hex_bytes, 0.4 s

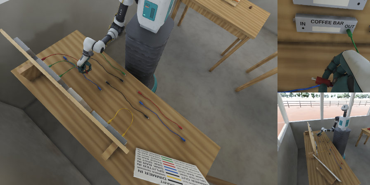R -306 934 535, 24 89 -40, -90 4 -44, 2, tips 17 34 106, 18 58 108, 6 45 63, -10 42 56, -22 42 51. Base. Camera 1009, 10 92 38, 99 -11 0

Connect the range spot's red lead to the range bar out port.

7D196B6337857FEB8AFFF800800800800800800800800800800800800800800800800800800
